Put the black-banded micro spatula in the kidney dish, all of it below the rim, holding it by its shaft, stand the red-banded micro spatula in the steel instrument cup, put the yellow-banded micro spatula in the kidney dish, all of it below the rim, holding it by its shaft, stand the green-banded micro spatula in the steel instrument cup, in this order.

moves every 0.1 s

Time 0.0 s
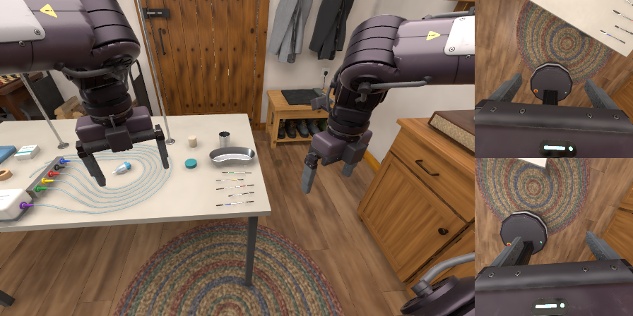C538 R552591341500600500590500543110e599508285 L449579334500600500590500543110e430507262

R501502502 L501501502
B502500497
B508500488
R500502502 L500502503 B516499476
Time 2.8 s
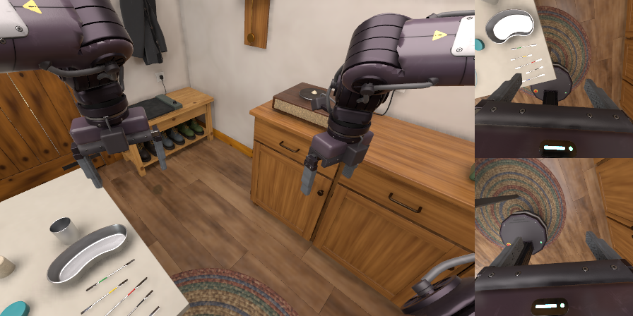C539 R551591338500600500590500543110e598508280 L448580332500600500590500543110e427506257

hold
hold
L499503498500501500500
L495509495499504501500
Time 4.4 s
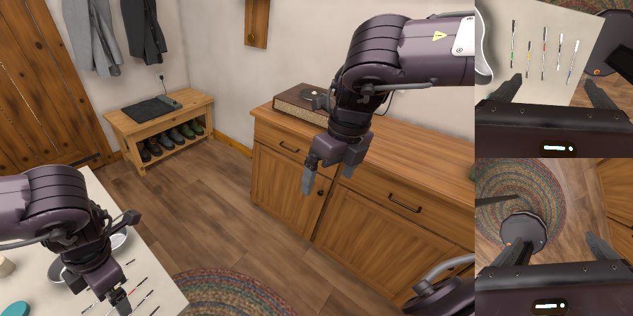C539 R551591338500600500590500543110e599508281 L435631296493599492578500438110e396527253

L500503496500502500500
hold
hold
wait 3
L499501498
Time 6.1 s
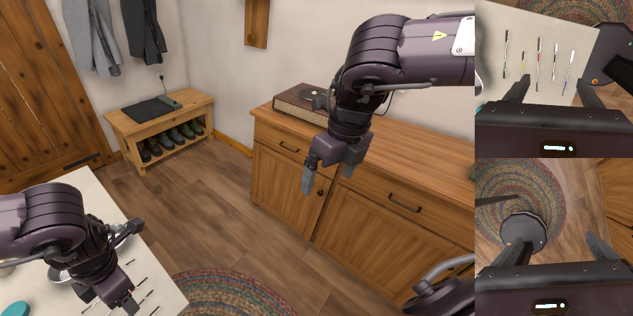C539 R551591338500600500590500543110e599508281 L439638297500600500579500439074e392533252

L500522499501500500460
L500522499501500500464
L500523499e503509508
L499523499
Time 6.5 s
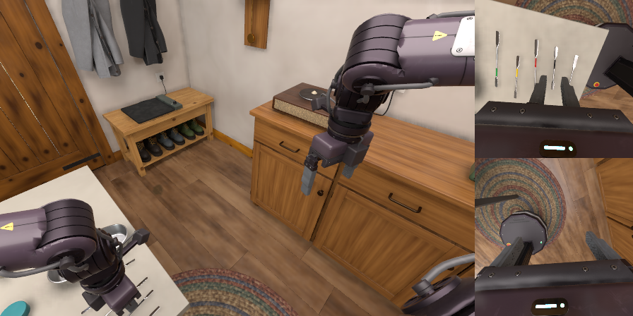C539 R551591338500600500590500543110e599508280 L439647297500600500579500439024e393538255

L500521499
L500519499
L499515499
L499511498
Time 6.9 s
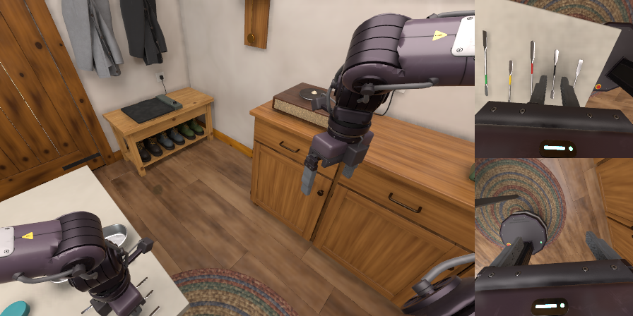C539 R551591338500600500590500543110e599508280 L439655297500600500579500439024e393543258

L500508499500500500500
L500506499
L500504499
hold
hold
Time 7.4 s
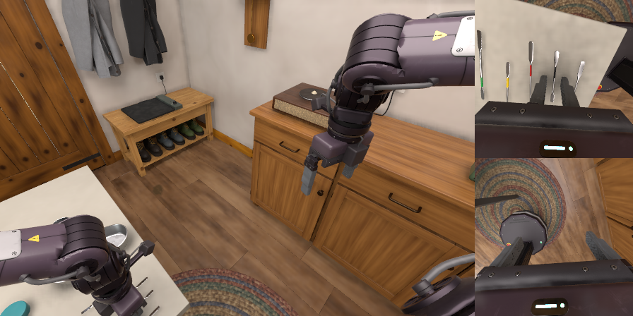C539 R551591338500600500590500543110e599508281 L439658297500600500579500439024e393544259

hold
L500501499500500500476
hold
hold
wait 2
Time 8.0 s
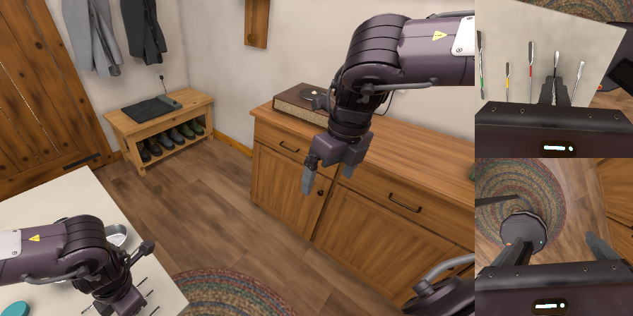C539 R551591338500600500590500543110e599508280 L439658297500600500579500439003e393544259

hold
hold
hold
L499496499
L498490500
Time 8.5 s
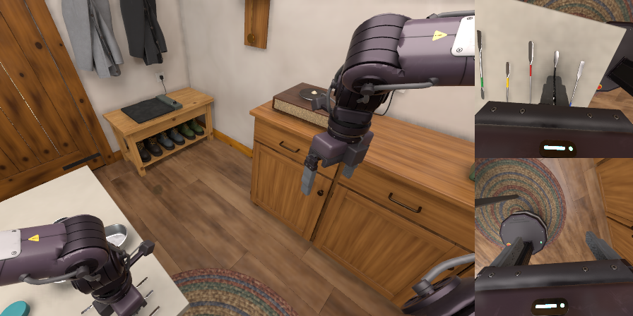C539 R551591338500600500590500543110e599508280 L439657297500600500579500439002e393544258

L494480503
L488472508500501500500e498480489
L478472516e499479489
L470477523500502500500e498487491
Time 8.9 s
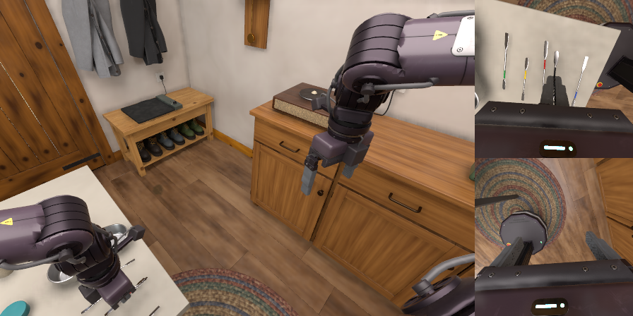C539 R551591338500600500590500543110e599508280 L433646302500600500579500438002e392537254

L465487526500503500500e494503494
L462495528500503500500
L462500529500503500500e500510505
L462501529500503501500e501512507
